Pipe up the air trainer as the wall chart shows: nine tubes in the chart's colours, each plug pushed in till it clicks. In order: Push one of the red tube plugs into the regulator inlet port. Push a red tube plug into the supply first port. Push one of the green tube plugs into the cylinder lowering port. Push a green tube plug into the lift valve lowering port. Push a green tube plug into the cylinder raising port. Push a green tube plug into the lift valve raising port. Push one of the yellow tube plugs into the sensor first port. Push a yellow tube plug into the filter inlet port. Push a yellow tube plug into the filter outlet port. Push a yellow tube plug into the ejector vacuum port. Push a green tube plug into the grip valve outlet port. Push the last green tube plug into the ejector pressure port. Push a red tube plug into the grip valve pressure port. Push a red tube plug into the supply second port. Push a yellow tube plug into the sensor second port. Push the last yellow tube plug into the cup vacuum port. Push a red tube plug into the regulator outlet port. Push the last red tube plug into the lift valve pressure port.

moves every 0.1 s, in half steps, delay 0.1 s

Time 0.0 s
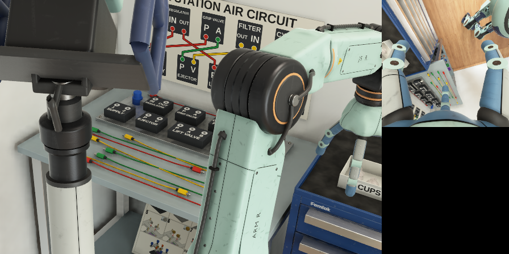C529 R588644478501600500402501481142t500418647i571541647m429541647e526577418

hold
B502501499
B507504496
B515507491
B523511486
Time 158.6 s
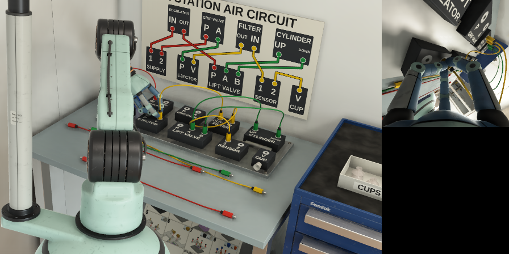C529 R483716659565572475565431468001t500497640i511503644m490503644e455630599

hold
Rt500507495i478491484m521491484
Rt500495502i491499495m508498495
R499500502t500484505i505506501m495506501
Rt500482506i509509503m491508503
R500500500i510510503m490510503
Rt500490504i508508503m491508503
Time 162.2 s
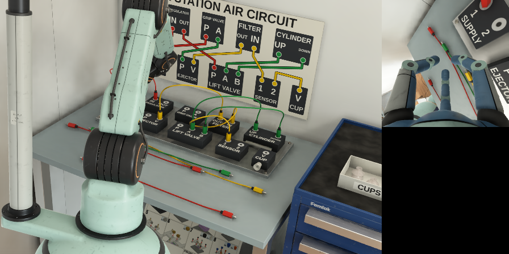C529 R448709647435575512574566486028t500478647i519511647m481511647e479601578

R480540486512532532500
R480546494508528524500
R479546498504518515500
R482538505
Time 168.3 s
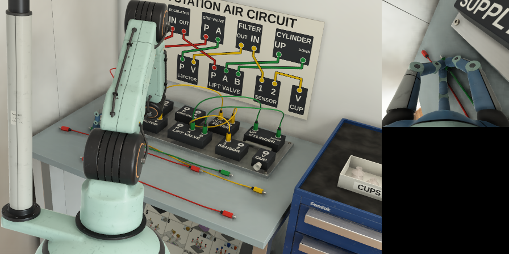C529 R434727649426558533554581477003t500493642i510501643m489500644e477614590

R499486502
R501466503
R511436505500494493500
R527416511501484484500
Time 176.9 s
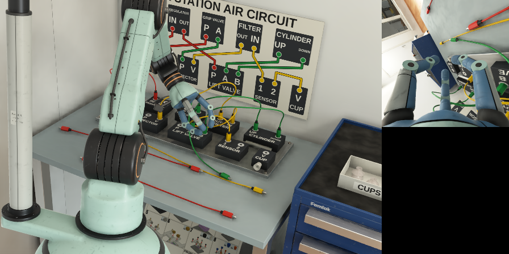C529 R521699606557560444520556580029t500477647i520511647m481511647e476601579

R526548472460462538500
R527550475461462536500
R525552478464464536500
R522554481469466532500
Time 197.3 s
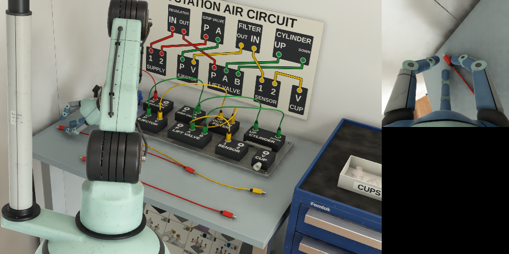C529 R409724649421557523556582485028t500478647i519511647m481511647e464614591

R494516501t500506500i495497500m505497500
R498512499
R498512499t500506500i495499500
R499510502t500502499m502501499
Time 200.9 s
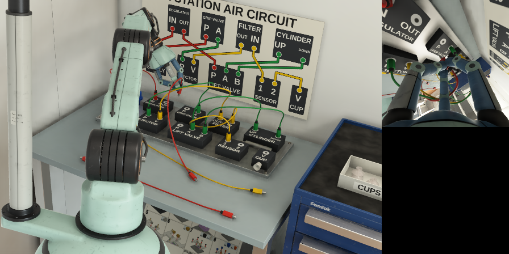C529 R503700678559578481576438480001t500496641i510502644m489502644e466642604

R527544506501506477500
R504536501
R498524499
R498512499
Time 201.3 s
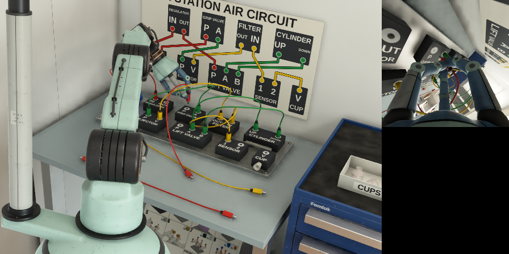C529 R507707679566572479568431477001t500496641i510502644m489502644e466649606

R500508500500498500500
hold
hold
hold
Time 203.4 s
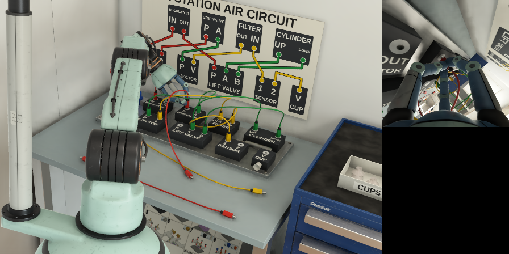C529 R506713679567571480568430479001t500496641i510503644m489503644e465653607

R499520502499500502500
R499520502m526488480
R500518500
hold
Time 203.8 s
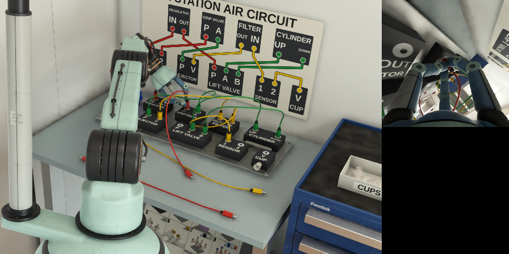C529 R506715679567571480568430479000t500498640i510504645m489503644e465655607

hold
R500504500t500509494
R500498500t500502498i481491487m519492487
R500494500t500490504i496500497m504500497
R500490500t500481507i507507502m493507502
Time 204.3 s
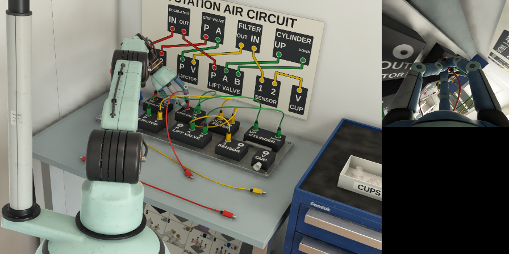C529 R506715679567571479568430479000t500498640i510503645m489503644e465654607

Rt500482506i509509503m491509503
Ri510510503m490510503
Rm494506502
Rt500496501i502501500m498502500
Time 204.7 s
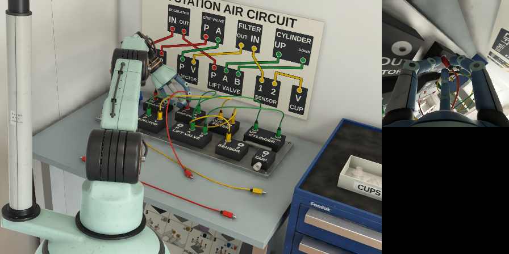C529 R506714679567571479568430479024t500481646i518510647m482510646e465653607

Rt500496501m501499500
R495498504t500495502
R488490507t500495502i499499500m501499500
R481472499t500495502
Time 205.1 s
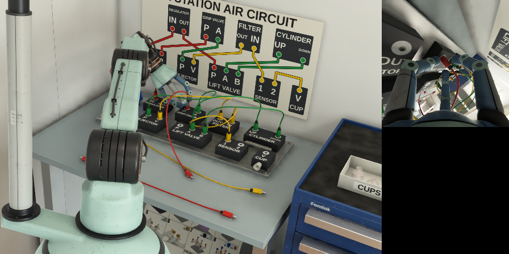C529 R506713679567571479568430479028t500479646i520512647m481511647e465654607

R477452487t500499500
R481430468491490499500t500501499
R485414451478478500500t500502499
R488414439466468504500
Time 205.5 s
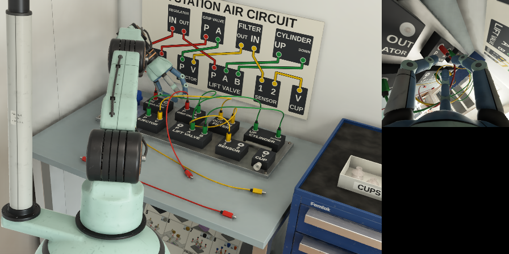C529 R501701675569570480569429487029t500476647i519511647m481511647e462635602

R490422433456464508500t500501500
R493436432449462511500
R495454433447464514500
R497470433446468519500
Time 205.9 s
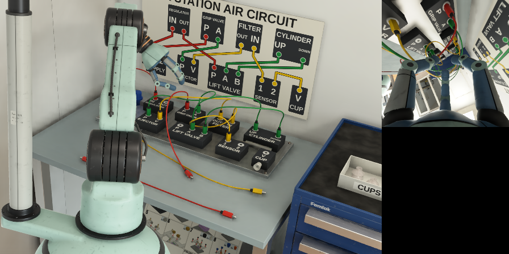C529 R499686660571567477571436529028t500478647i519511647m481511647e462616592

R501482435447470522500
R502492436447472524500
R503500439449472526500
R504508437448472530500
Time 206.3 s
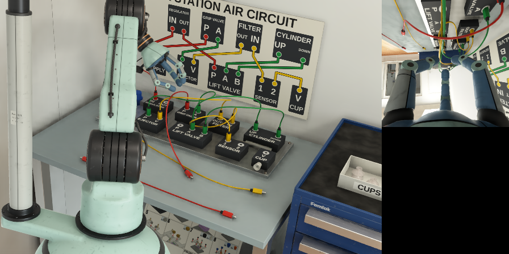C529 R499682648567567468568461562028t500478647i519511647m481511647e463610587

R503514439450474531500
R505520443451474532500
R505526443452474535500
R507530444454476536500
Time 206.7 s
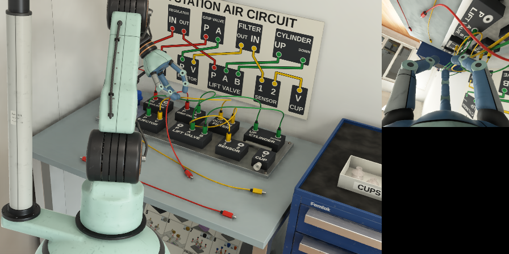C529 R500685634561566456556504583028t500478647i519511647m481511647e466605584

R506534446455476537500
R507540444456474540500
R507544444457474541500
R507548444457476541500
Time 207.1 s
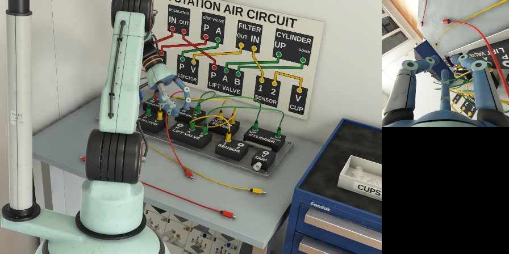C529 R501694620551564443528550582028t500478647i519511647m481511647e470605584

R508552445459476542500
R510560446462476545500
R512566443465476544500
R513566449471480536500
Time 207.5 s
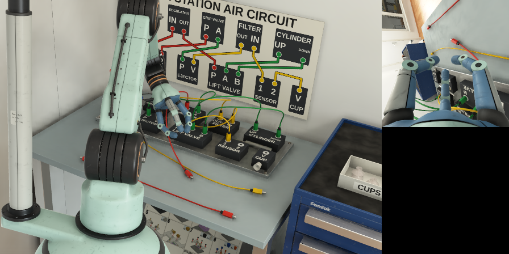C529 R503705608543561434497575567028t500478647i519511647m481511647e473609586

R514566454477484530500
R513552467488492518500
R509536480
R504520491
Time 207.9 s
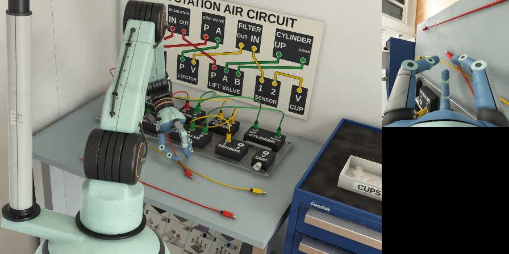C529 R506719598538558428473582551028t500478647i519511647m481511647e477615591

R502508497
hold
hold
R500500500
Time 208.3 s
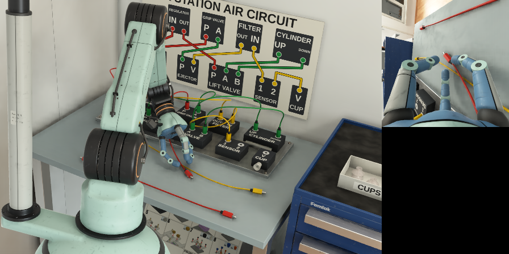C529 R507721597539558428473582551028t500478647i519511647m481511647e477616591

hold
R501500498502498501500t500502500i499499500m501499500
R507500490513498506500t500506498i492495497m508495497
R511500481524498511500t500504500i497498500m503498500
R514502473530498516500t500508497i490494495m510494495
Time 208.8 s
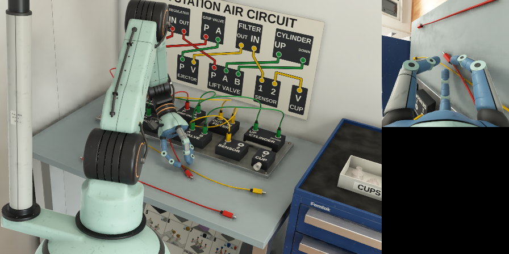C529 R507721596537563432470577556021t500481646i516509646m484509646e477613589

R514506473531496519500t500499501i501501501m499501501
R513508477528498516500
R511510483523498513500t500497502
R506514492513498506500
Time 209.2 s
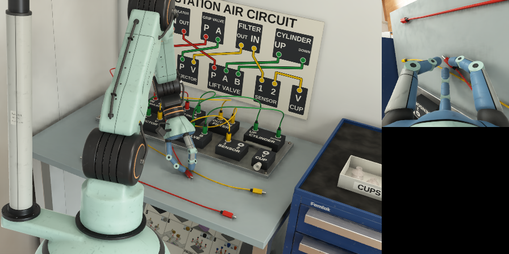C529 R510723591530580448460560570018t500482646i514508646m486508646e481601578

R501520496505500503500
R500516500
R502510501t500494499i505503500m494503500
R501504503t500486500i514509501m486508501
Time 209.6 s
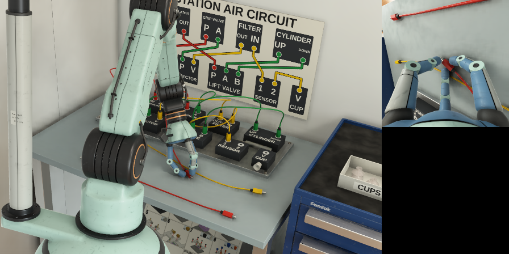C529 R511726591528583452459556572019t500482647i516508646m485508646e482601577

R501502506i516511501m483511501
R503502507i516512501m483511501
R503502507i514511501m486511501
R502502508i511511502m488511502
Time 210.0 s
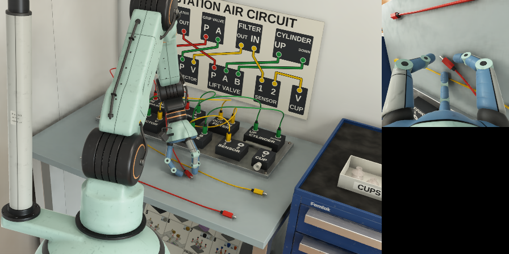C529 R511726592528583452459556572046t500468647i528513645m473513644e482601577

R502504508i509510502
R502504508i506510502m493509503
R502504508m494509503
R502504508i503510502m495509503
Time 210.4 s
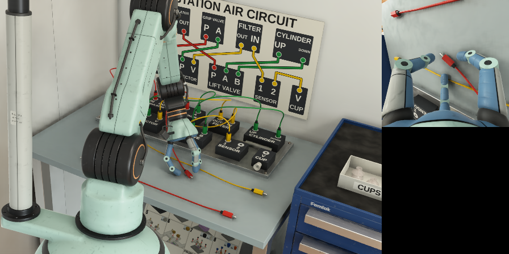C529 R511726593528583452459556572052t500468647i533515645m469515645e482601578

R502502508i501509502m495509503
R503494507i500509503m496509503
R501486506498500499500t500506500i497504502m501504502
R494486505488500492500i490495500m510495500
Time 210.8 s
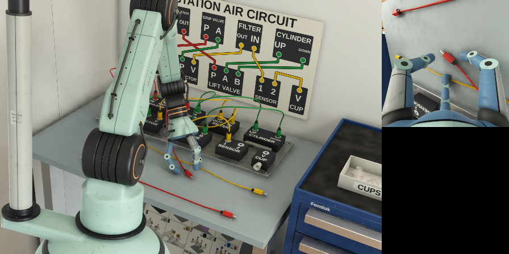C529 R512724594528583451459556572058t500469647i533523648m467522648e482601577

R488488507477500487500i489490499m512491499
R486492510472500484500t500506500i488490499m512491499
R486500510472500484500t500506499i495496498m505496498
R487504508476500486500t500515495i486492493m513492493
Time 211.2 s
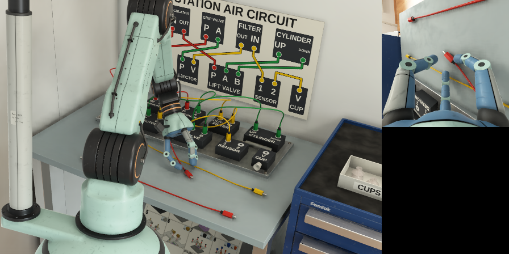C529 R509722595535571439465570562034t500476647i522513647m478513647e480605583

R489506505479500488500t500504499i494497498m506496498
R493506503486500493500t500508497i487493495m513492495
R496504502492500497500t500496501i503501502m497501502
R499502502497500498500t500494502i505503503m494503503
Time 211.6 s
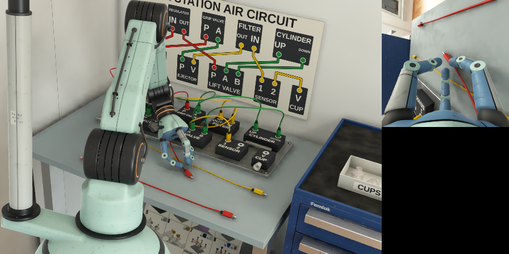C529 R508722596540559430470580552011t500485644i511507642m489506643e477615590

Ri508504504
R500500500
hold
hold
R506504492498500499500
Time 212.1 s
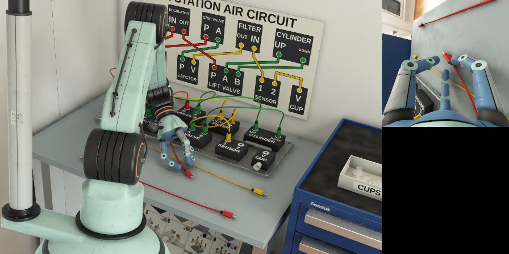C529 R507722596541559430471581551027t500478646i519511646m481511646e477615591

R508510484
R510514482498500499500
R508514484
R505512489497500501500
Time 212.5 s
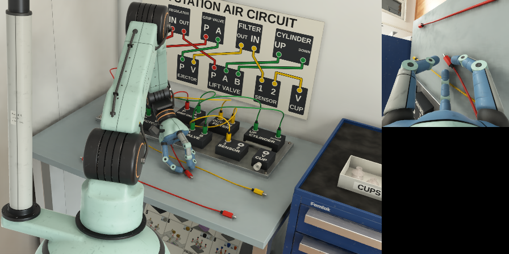C529 R509725593541558430472582550028t500478646i519511646m481511646e478616591

R502512497t500505500i496498500m504498500
R500512500
R500510500t500505500
R500508500t500505500i496500501m504500501
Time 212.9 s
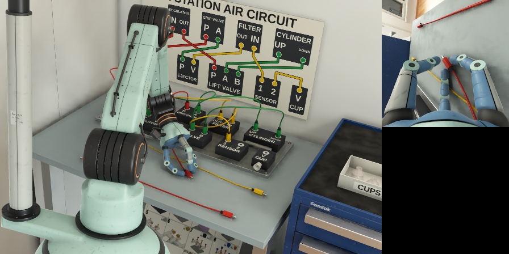C529 R510727592541557429472582550019t500482647i516507646m484506646e478618592

Rt500502499i498502500m503502500
Rt500508496i489497495m511497495
Rt500515492i481493489m519493489
Rt500521487i472488480m528488480
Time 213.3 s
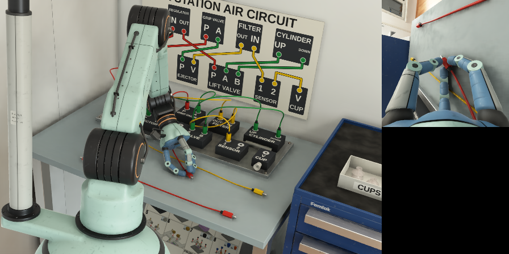C529 R510727593541557429471582550010t500488644i513504645m487504645e478618592

Ri473488480m527489480
Rt500514491i474490481m526490481
Rt500513492
hold
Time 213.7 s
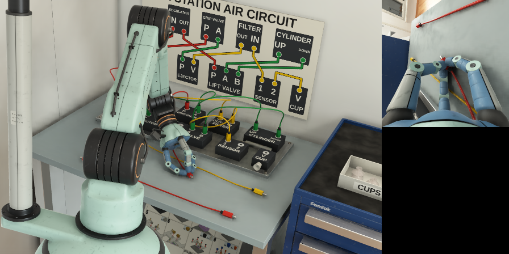C529 R510727592541557429471582550002t500494641i511501643m489501643e478618592

Ri473491481m527490481
hold
R500498500
R500484500
R499466502501500498500
R489438519511502491500t500513492i474489481m526490481
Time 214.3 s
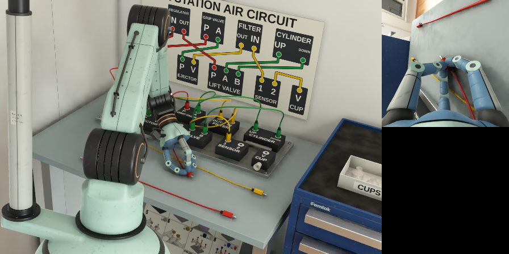C529 R510725593541557429472582550001t500495641i511502644m489502644e478615591

R479418541524506482500
R466426561538510473500
R456446572547514467500
R451460576551518467500
